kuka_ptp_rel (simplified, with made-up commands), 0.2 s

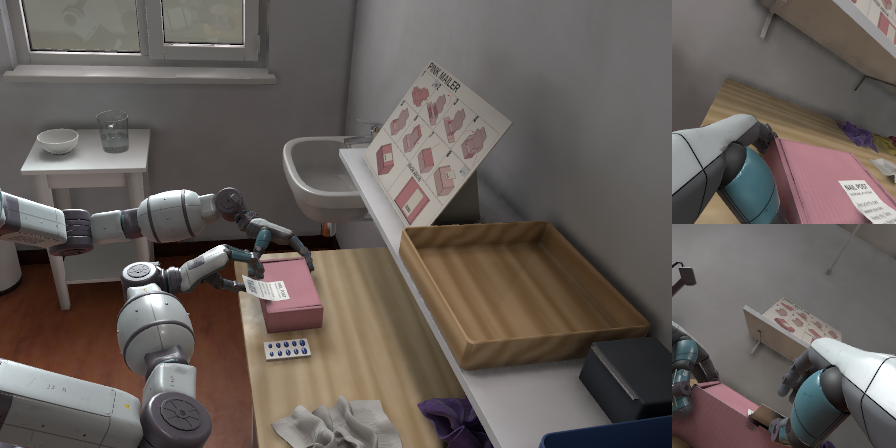R joints 97 9 -96 111 -29 -97 89, 696 227 890, 81 8 -57, 57 6 82, 32, tips 22 31 153, 30 84 154, 6 84 154. L joints 53 46 -8 87 95 -56 16, 796 353 815, 2 -85 -53, -100 -3 0, 119, tips 21 23 146, 30 -135 149, 6 -129 155. Torso joints 346. Base. Camera 580 -917 1746, 23 83 -51, 97 -22 8

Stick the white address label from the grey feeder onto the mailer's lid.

R: PTP_REL {A1 -0.15, A2 -0.02, A3 -0.10, A4 0.02, A5 -0.18, A6 -0.08, A7 0.03}
R: GRIP(24.7)
R: SET_thumb({thumb_x 0.1, thumb_y 2.4, thumb_z 0.0})
R: SET_index({index_x 0.0, index_y -2.5, index_z 0.0})
R: SET_middle({middle_x 0.0, middle_y -3.1, middle_z 0.0})
